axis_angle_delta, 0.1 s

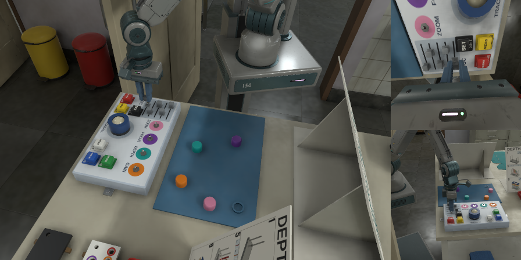R 267 -431 70, 0 0 -100, -39 -92 0, 13. Camera 959 -401 645, -67 12 -73, 17 99 1

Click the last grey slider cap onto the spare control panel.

position: 0.0 0.2 -0.4; rotation: 0.32 -0.87 -0.37 0.1; gripper: 0.0
